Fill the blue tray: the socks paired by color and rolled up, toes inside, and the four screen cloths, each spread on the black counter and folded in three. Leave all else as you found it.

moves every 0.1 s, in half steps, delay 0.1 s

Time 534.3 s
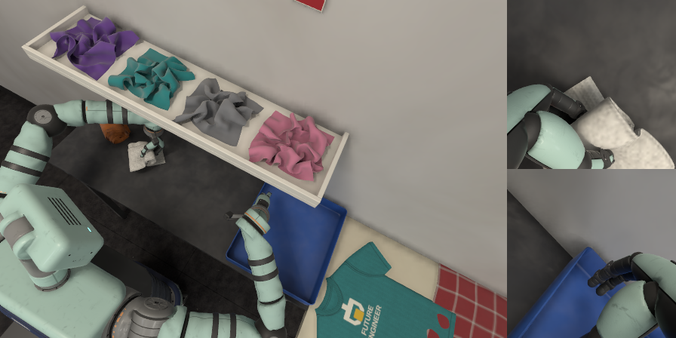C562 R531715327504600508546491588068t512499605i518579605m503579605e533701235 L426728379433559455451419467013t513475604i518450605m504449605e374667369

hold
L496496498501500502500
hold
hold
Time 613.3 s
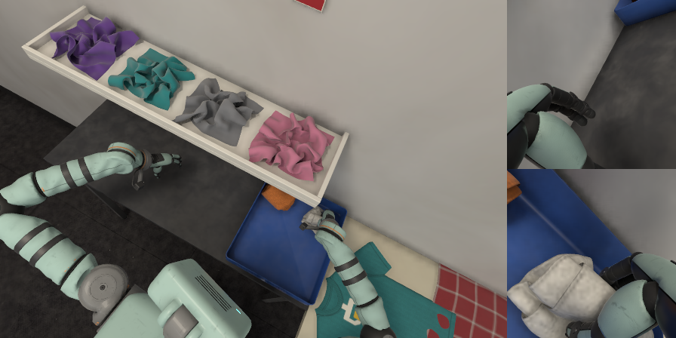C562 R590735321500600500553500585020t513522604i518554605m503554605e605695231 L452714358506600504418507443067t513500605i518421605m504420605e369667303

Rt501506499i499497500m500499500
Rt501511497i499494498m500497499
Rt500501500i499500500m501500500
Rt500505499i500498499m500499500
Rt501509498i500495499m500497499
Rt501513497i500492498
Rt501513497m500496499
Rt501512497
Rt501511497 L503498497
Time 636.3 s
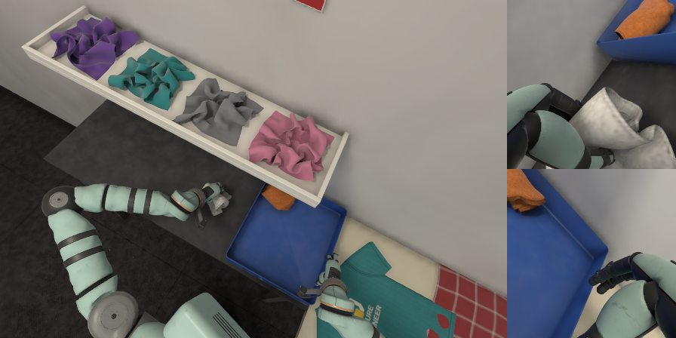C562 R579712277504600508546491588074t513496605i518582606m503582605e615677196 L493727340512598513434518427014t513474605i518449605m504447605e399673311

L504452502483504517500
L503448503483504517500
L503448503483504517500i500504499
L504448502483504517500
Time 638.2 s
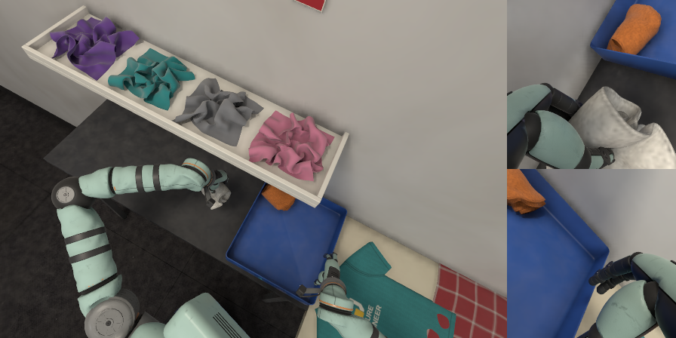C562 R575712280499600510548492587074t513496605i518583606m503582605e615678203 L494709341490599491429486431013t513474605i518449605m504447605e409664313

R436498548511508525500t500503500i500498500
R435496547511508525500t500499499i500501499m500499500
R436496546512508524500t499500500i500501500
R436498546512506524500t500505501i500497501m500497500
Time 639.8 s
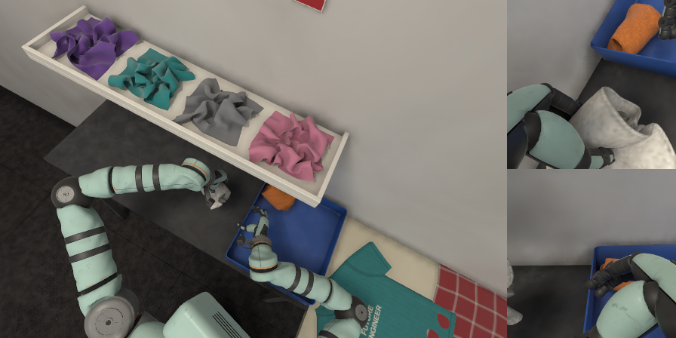C562 R519715320445564553570500572058t513505605i517576605m503575605e591706248 L494710341490599491429486431013t513474605i518449605m504447605e409663313

Rt500501500i500499500m500499500
Rt500505500i500496500m500498500
Rt500497500i501500500m500501500
Rm500501500
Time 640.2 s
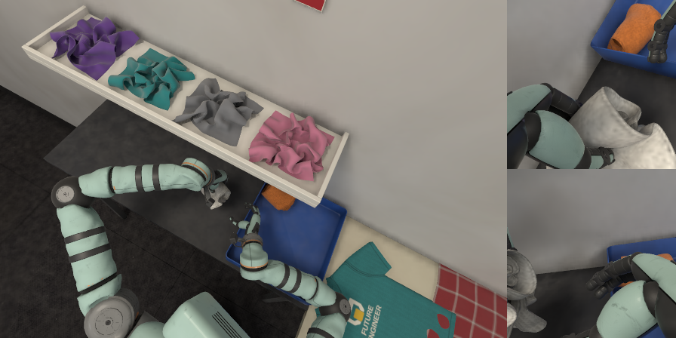C562 R514716322443557558571500570053t513508605i517573605m503573605e585714249 L494709341490599491429486431013t513474605i518449605m504447605e409663313

Ri500501500m500501500
R502498499
hold
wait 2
Re507484502
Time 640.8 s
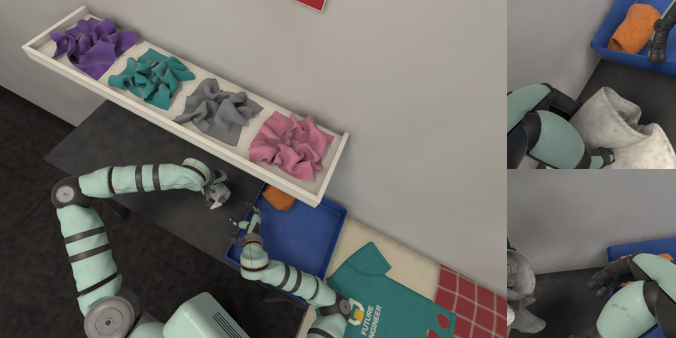C562 R514716323443557559571500570056t513505605i518574605m503574605e585714249 L494710341490599491429486431013t513474605i518449605m504447605e409663313

Re517452504 Le506496500
Re521428506
Re518420506
Re511432504
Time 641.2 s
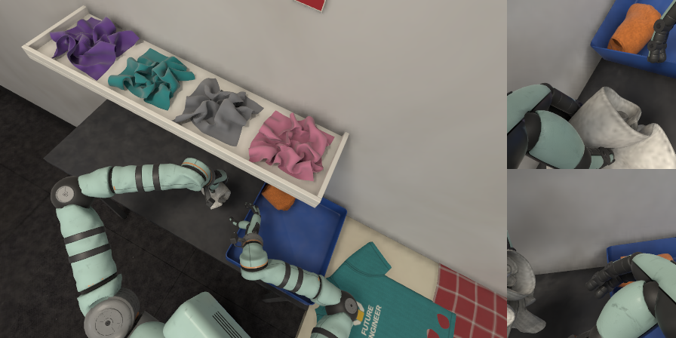C562 R514716323443557559572500570056t513505605i518574605m503574605e589701251 L494710341490599491429486431013t513474605i518449605m504447605e409663313

R502496499
hold
hold
hold
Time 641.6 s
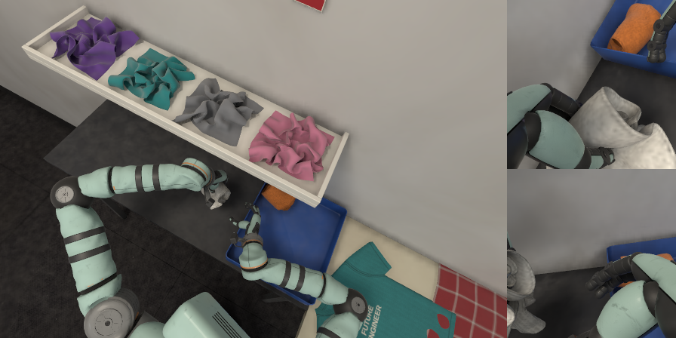C562 R514716323443557559571500570056t513505605i518574605m503574605e590696251 L494710341490599491429486431013t513474605i518449605m504447605e409663313

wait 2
R489514515499500498500t500501500i500499500m500499500e482528510
R476532533496500495500t500505500i500496500m500498500e461558519
R471540540496500495500t500500499i500499500m500499500e451570520
R471536540496502495500t500505500i500497500m500498500e449568517
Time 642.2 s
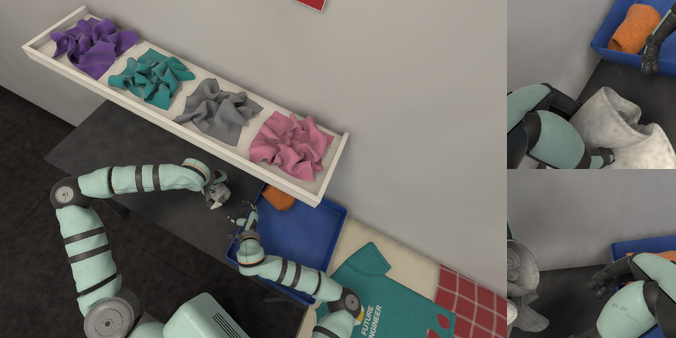C562 R512720327444559557571500570055t513506605i518573605m503574605e585702253 L494709341490599491429486431013t513474605i518449605m504447605e409663313

R466526537t500499500i500501500m500499500e446556517
R460514533e446544517
R459510532e445536515
R463516531e448534513
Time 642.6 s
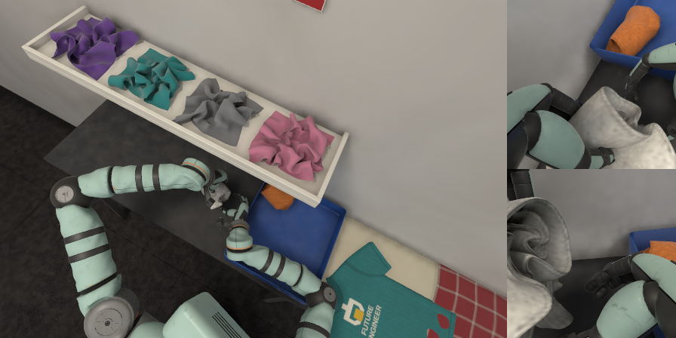C562 R503726336446562557572499569052t513507605i518572605m503572605e571715258 L494709340490599491429487431013t513474605i518449605m504447605e409662313

R510500499
R510498499
L507496499
hold
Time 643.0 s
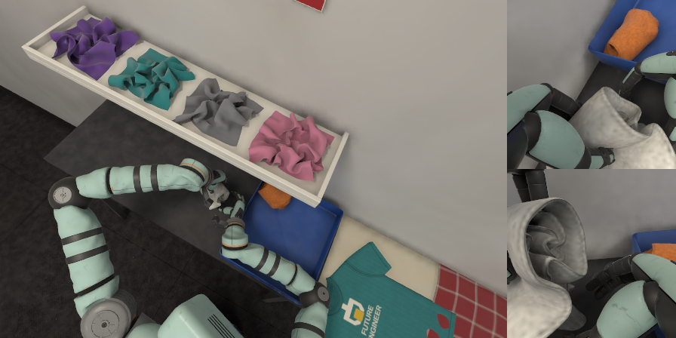C562 R502725337446562557572499569053t513507605i518572605m503572605e572715257 L493710341490599491429486431013t513474605i518449605m504447605e409663313

hold
R506500500
Re501486504
Re505476506
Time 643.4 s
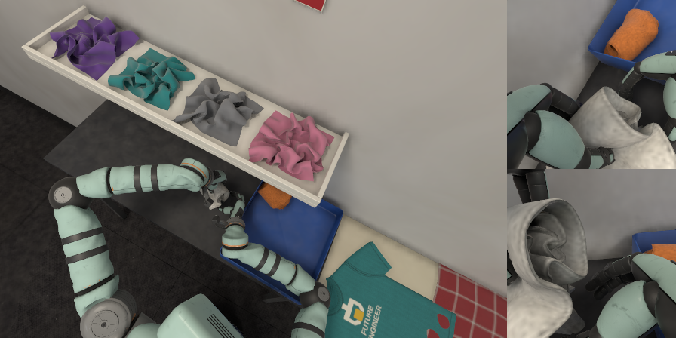C562 R503725337446562557572499569053t513507605i518572605m503572605e572715257 L493709341490599491429486431013t513474605i518449605m504447605e410663313

R504496499
hold
hold
hold
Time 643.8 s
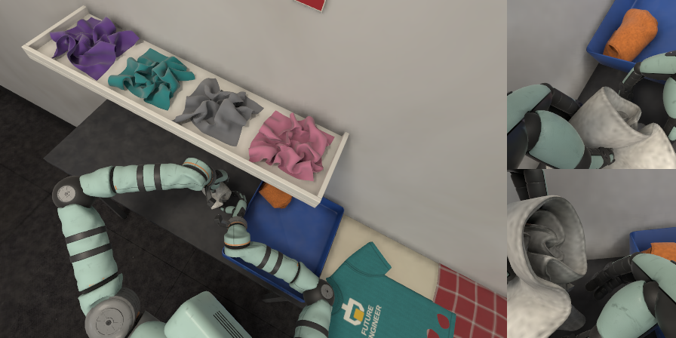C562 R504726337446562557572500569053t513507605i518572605m503572605e573712258 L495710341490599491429486431013t513474605i518449605m504447605e409663313

hold
hold
hold
hold
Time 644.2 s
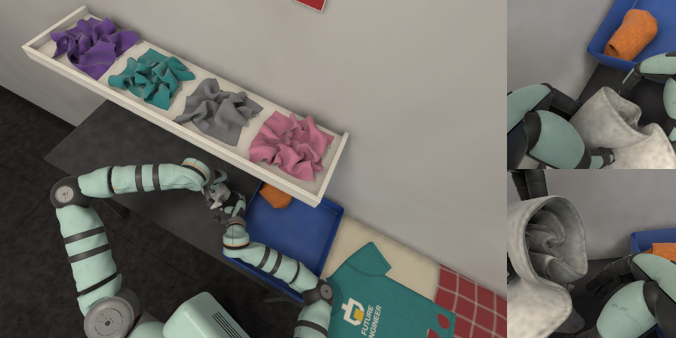C562 R503726337446562557572500569053t513507605i518572605m503572605e573712258 L494709341490599491429486431013t513474605i518449605m504447605e409663313

Re505482503
Re511450509
Re512430511
Re508424509
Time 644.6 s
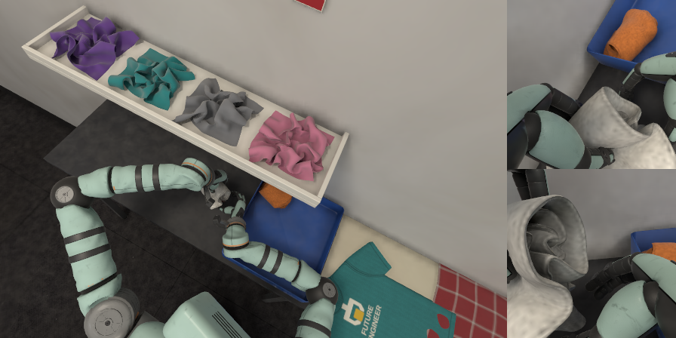C562 R503726337445561557572499569053t513507605i518572605m503572605e574706259 L494709341490599491429486431013t513474605i518449605m504447605e409663313

Re504436507
hold
hold
hold
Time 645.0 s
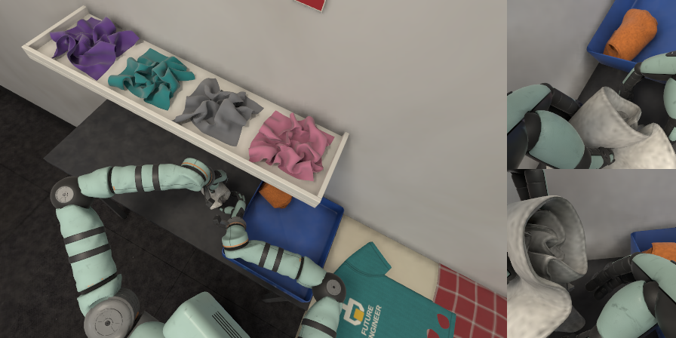C562 R503726337445561557572499569053t513507605i518572605m503572605e575694261 L494709341490599491429486431013t513474605i518449605m504447605e409663313

hold
hold
hold
R497500503492494496500e494504502
R491502508486490493500e488508505
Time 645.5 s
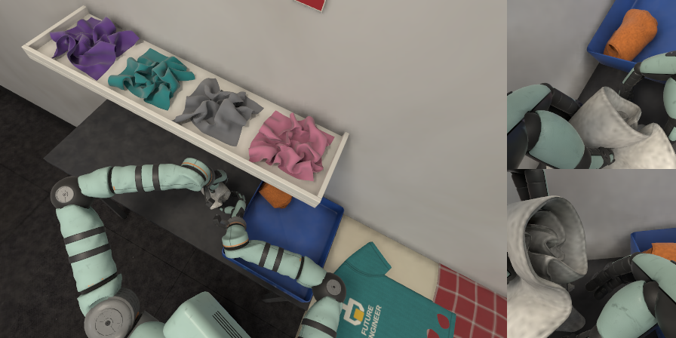C562 R503726337445562556571500570053t513507605i518572605m503572605e575694261 L494709341490599491429486431013t513474605i518449605m504447605e409663313

R486504509484488493500e485500507
R486504509482486491500
R486504509482486491500
R488504507485488492500
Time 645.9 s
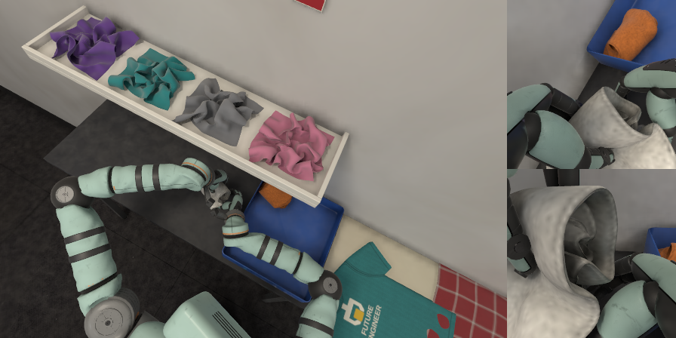C562 R500728340445573540564506577053t513507605i518572605m503572605e571692263 L494709341490599491429486431013t513474605i518449605m504447605e409663313

R494502502491492495500
R499498498
hold
hold
hold
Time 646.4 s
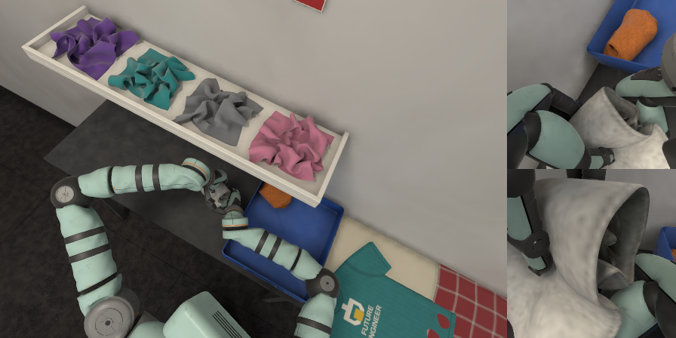C562 R499729340445576535561508579053t513507605i518572605m503572605e569691264 L494709341490599491429486431013t513474605i518449605m504447605e409663313

Rt500504500i500496500m500495500
hold
Ri500496500m500495500
Rt500504500i500495500m500495500
Rt500504500i500495500m500495500
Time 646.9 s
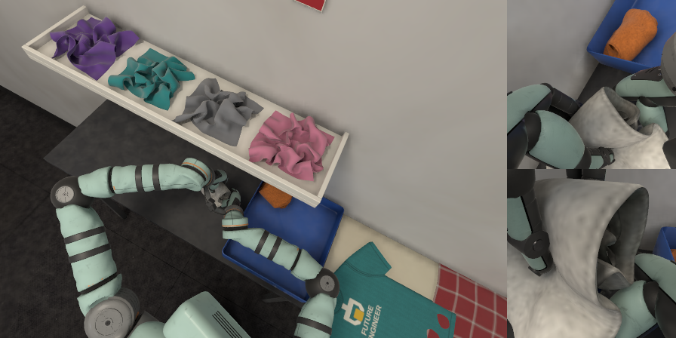C562 R499729340445576535561508579044t513511605i518568605m504567605e569691264 L494709341490599491429486431013t513474605i518449605m504447605e409663313

Rt500504500i500495500m500495500
Rt500504500i500495500m500495500
Rt500504500i500495500m500495500
Rt500504500i500494500m500495500
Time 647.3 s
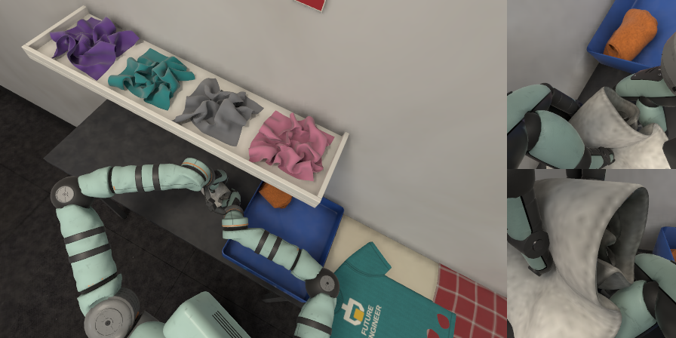C562 R499729340445576535561508579035t513515605i518562606m504561605e569691264 L494709341490599491429486431013t513474605i518449605m504447605e409663313

Rt500505500i500494500m500495500
Rt500505500i500494500m500495500
Rt500505500i500494500m500495500
Rt500505500i500494500m500495500
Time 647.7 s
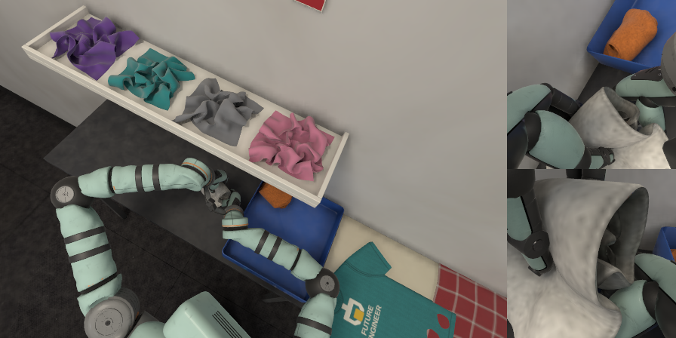C562 R499729340445576535561508579022t513520605i518555606m504555605e569691264 L494709341490599491429486431013t513474605i518449605m504447605e409663313

Rt500505500i500494500m500495500
Rt500505500i500494500m500495500
Rt499506500i500494500m500495500
Rt499506500i500494500m500495500
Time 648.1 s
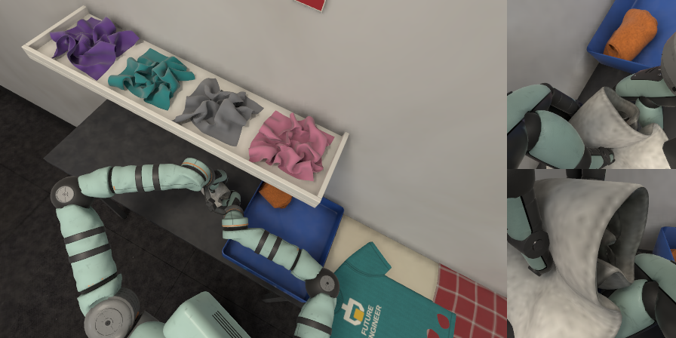C562 R499729340445576535561508579011t513525605i518549606m504549605e569691264 L494709341490599491429486431013t513474605i518449605m504447605e409663313

Rt500506500i500493500m500495500
Rt500506500i500493499m500494500
Rt500506500i500493498m500494500
Rt500507499m500494499
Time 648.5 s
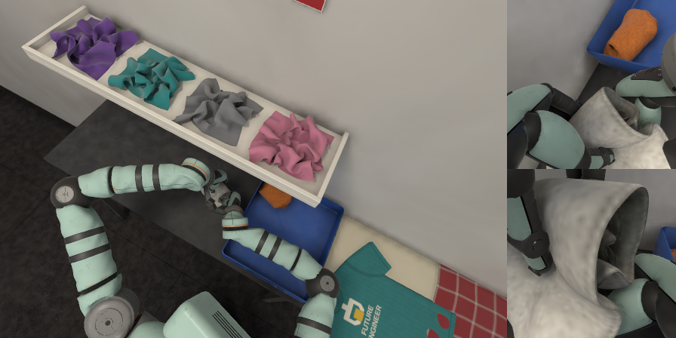C562 R499729340445576535561508579000t513530606i518543606m504543606e569691264 L494709341490599491429486431013t513474605i518449605m504447605e409663313

Ri500497499m500496499
Rt501518494i498490496m500494497
Rt503528487i497482491m501491494
Rt504535482i497477488m501489493
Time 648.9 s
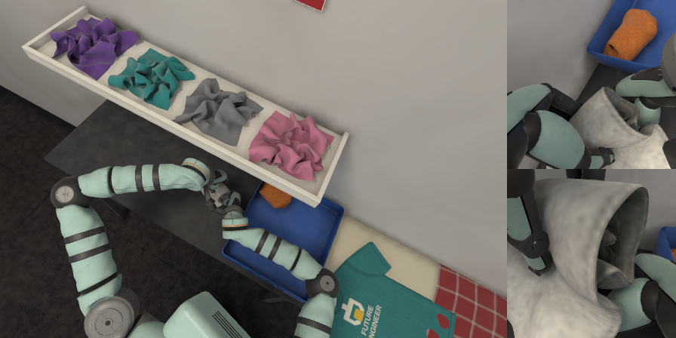C562 R499729340445576535561508579000t512532605i517542605m503539605e569691264 L494709341490599491429486431013t513474605i518449605m504447605e409663313

Rt505533482
hold
hold
Rt506529484
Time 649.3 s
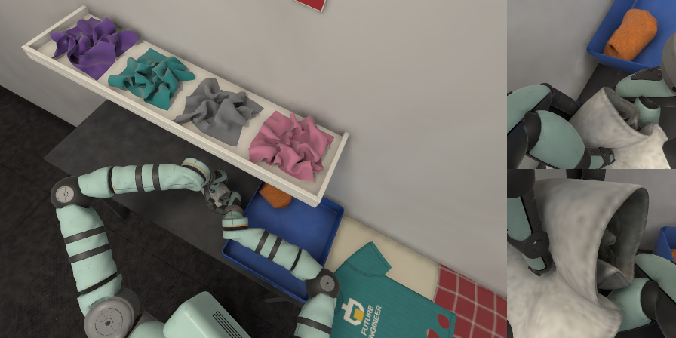C562 R499729340445576535561508579000t511536604i518541605m504536603e569691264 L494709341490599491429486431013t513474605i518449605m504447605e409663313

hold
hold
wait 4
R508500504499500498500 L496498493497500505500
R515502511496500495500 L491500489492500509500
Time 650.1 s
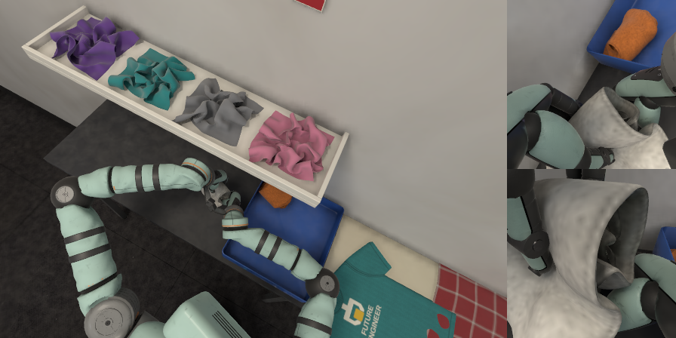C562 R499729340445576535561508579000t511536604i518541605m504536603e569691264 L494710341489599490429486431013t513474605i518449605m504447605e409663313

R516504513496500495500 L490500488489500512500
R516504513496500495500 L490500485489500512500
R516506513496500495500 L490500485489500512500
R515504511496500495500 L490500488491500511500
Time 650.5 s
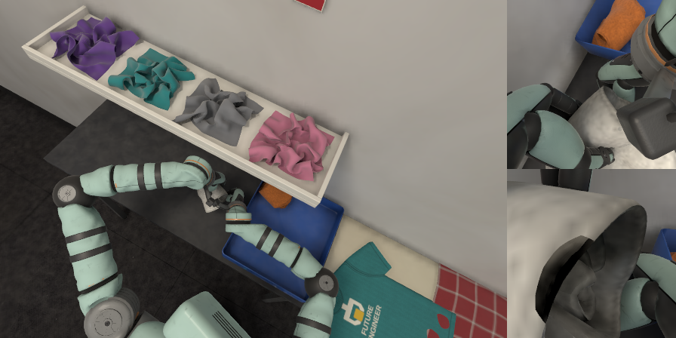C562 R502731344448579532561509579000t511536604i518541605m504536603e569691264 L491710338481597482431474432013t513474605i518449605m504447605e410662313

L494498492494500505500
hold
R500496497
hold
hold
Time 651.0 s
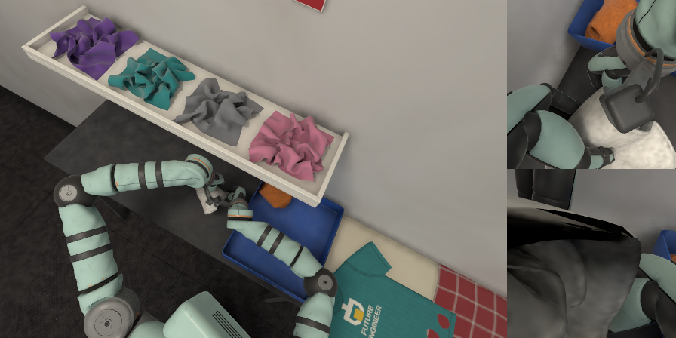C562 R504731345449581531561509578000t511536604i518541605m504536603e568691264 L490711337478595479432469433013t513474605i518449605m504447605e411662313

hold
hold
L503498497
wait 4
R507498502502494499500 L499500496497500505500
R512500505500486497500 L498506494494500508500
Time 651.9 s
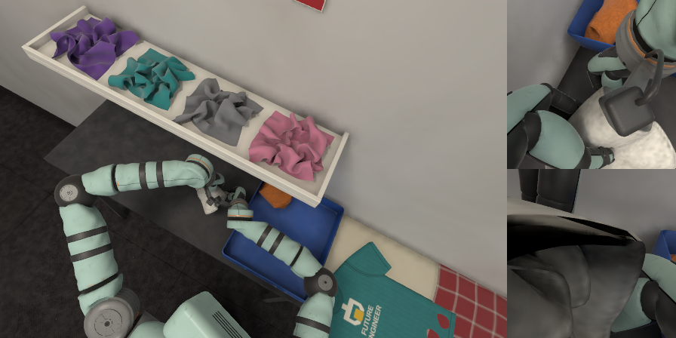C562 R504731345449581531561509578000t511536604i518541605m504536603e568691264 L490711337478595479432469433013t513474605i518449605m504447605e411662313

R515500508499482498500 L498508494492500509500
R515498508500482500500 L498508494491500511500
R514500507500482500500 L498508494492500509500
R512500508499482498500 L498508494492500509500
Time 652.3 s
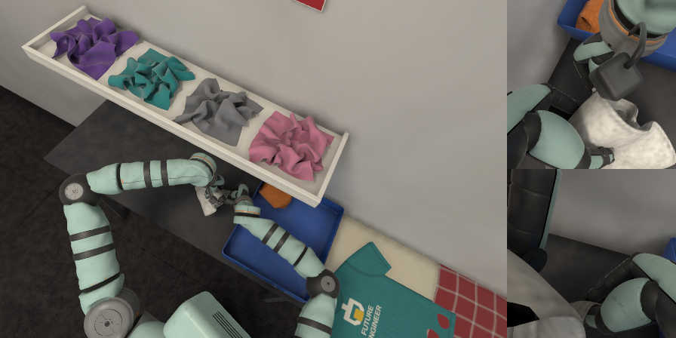C562 R507732348447581523550508586000t511537604i518541605m504536603e571693263 L489713336471591472435460436013t513474605i518449605m504447605e415662315

R512498508499482498500 L498508494492500509500
R515500508499482498500 L496508495492500509500
R515500508499482498500 L498508494489500509500
R512500508500482500500 L498508494492500509500
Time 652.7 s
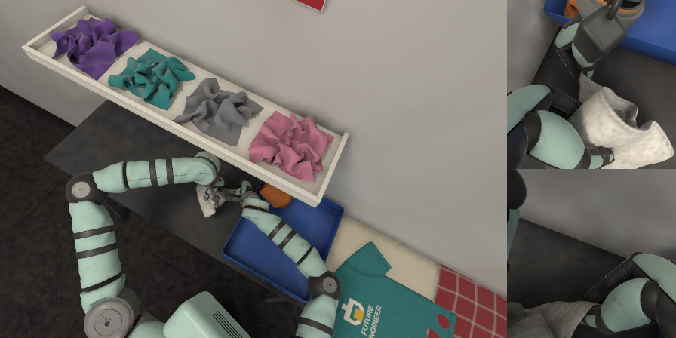C562 R509733350445582516539509592000t511537604i518541605m504536603e571693263 L488716336466588467437452438013t513474605i518449605m504447605e417662315

L497504497497500505500
hold
R502496496502500499500
R502496496
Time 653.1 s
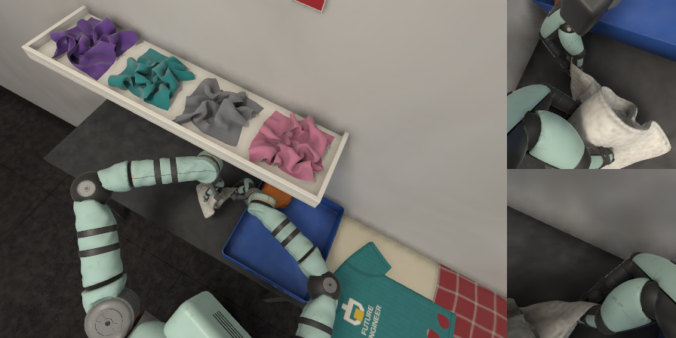C562 R511733351444582511532509594000t511537604i518541605m504536603e572694262 L488717335462585463439447440013t512474605i518449605m504447605e419662316

L502496496
hold
hold
hold
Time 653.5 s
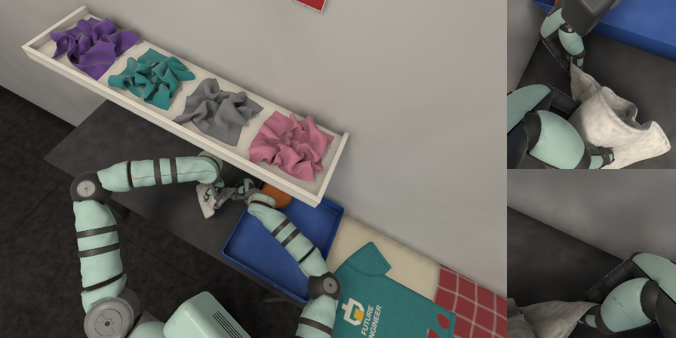C562 R511733351445582512532508594000t511537604i518541605m504536603e572694262 L488717335462585464439447440013t512474605i518449605m504447605e419662316

R502498499499498498500 L496504493492500506500
R504498502 L492510491488500513500
R507498502499498498500 L491512489486500514500
R508500504 L491512489486500514500
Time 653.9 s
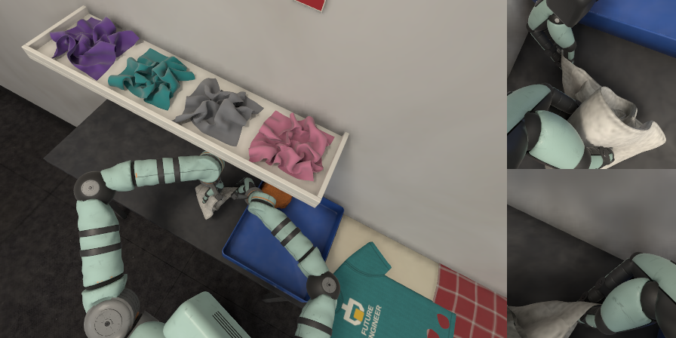C562 R511734352445583510531509595000t511537604i518541605m504536603e571694263 L486719334457580458443440444013t512474605i518449605m504447605e420663317

R507500502500498497500 L491514486486500514500
R507498502 L491514486488500513500
R507498502 L490514488487500516500
R505498503499498498500 L491512489487500516500
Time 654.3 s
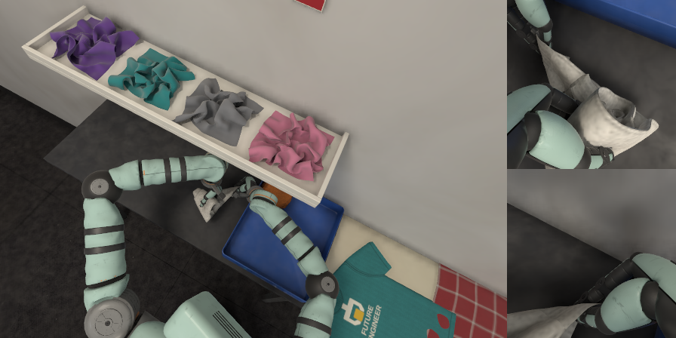C562 R513734353446584509530509595000t511537604i518541605m504536603e570695263 L484723331448569449451427452013t512473605i518449605m504447605e425664318

R505500503 L491512489486500514500
R507498502 L491512489488500513500
R504498499502498499500 L495508491492500509500
Lt500499499i500499500m500502500
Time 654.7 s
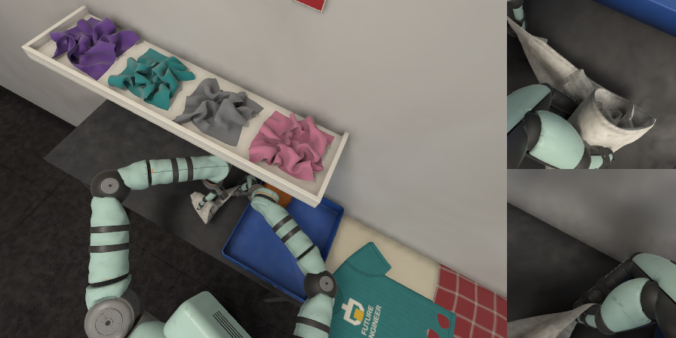C562 R514735354447584508528509595000t511537604i518541605m504536603e569695263 L482725330442559444458419459012t512473605i518450605m504447605e429665319

R500496497500500500500 L499496496
hold
Lt501497500m499503500
R502496496 Lt501496500
hold
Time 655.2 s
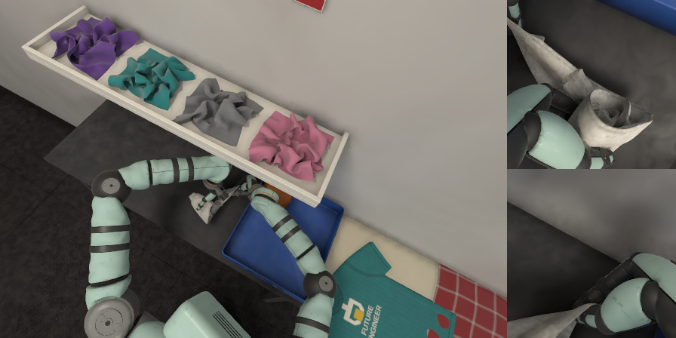C562 R514735354447584508528509595000t511537604i518541605m504536603e569695264 L482725330442559444458419459014t512475605i518448605m503448606e429665319

Lt501495499i500502500m500503499
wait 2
Lt500495499
Li500502500m501503499
Li500503500
L499500496
R503500497 L496508493t500495499
R503502497 L495516491t500494498
